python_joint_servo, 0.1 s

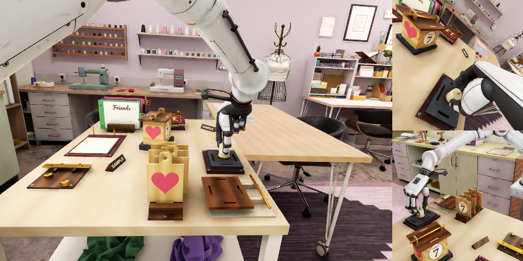R joints 38 47 69 27 43 -74, 734 -381 909, 3 -3 -100, 100 0 3, 31, tips 21 39 177, 34 90 178, 8 91 178, -14 61 79, -31 59 72. Torso joints 506. Base. Camera 14 -219 1194, 95 -8 -31, -6 -100 5
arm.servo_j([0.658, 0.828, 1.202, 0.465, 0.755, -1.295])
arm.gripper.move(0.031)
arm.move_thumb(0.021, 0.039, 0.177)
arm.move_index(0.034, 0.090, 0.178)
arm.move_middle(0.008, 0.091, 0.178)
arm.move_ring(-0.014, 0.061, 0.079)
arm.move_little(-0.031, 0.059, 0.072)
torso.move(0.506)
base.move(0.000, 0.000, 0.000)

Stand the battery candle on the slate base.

arm.servo_j([0.658, 0.828, 1.203, 0.466, 0.754, -1.296])
arm.gripper.move(0.032)
arm.move_thumb(0.021, 0.038, 0.177)
arm.move_index(0.034, 0.092, 0.178)
arm.move_ring(-0.014, 0.062, 0.079)
